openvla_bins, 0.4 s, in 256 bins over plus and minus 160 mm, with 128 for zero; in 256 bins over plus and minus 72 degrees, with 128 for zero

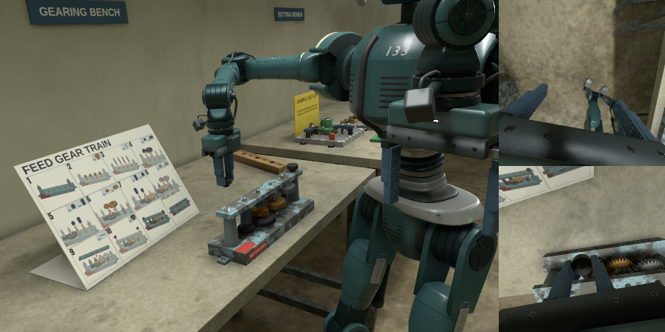R -62 32 1040, 7 95 30, 50 -30 82, 31. L 218 48 475, 6 95 30, -60 -20 77, 110. Base. Camera 492, -6 -95 -30

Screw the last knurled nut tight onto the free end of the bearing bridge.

135 140 57 127 121 126 1 128 128 128 128 128 128 255 128 128 128
